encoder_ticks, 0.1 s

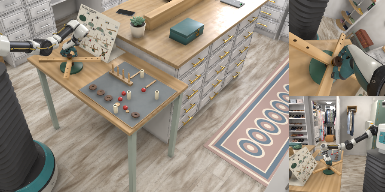R joints 51 19 42 46 -110 -110, 519 -326 885, 0 0 -100, -23 97 0, 21, tips 16 22 106, 17 72 108, 6 44 74, -10 40 66, -21 39 60. Torso joints 407. Base. Camera -996 -1147 2088, 71 14 -69, 21 -98 2
2631,2267,2525,2575,801,797,21,16,22,106,17,72,108,6,44,74,-10,40,66,-21,39,60,407,0,0,2048

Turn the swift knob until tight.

2518,2307,2716,2672,863,1019,17,16,24,105,18,66,105,7,44,72,-10,40,64,-21,39,58,407,0,0,2048
